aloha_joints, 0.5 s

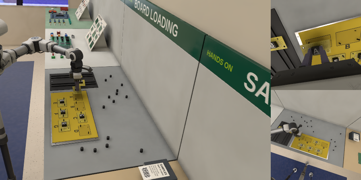R joints -14 93 86 112 86 93 -54, 584 -306 920, 0 1 -100, -69 -72 -1, 25. Torso joints 625. Base. Camera -517 -1285 1729, 78 39 -48, 49 -87 9
[-0.246, 1.618, 1.503, 1.949, 1.504, 1.623, -0.938, 0.23, 0.625, 0.000, 0.000, 0.000]

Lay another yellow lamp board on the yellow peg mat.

[-0.210, 1.613, 1.516, 1.942, 1.514, 1.614, -0.975, 0.00, 0.625, 0.000, 0.000, 0.000]
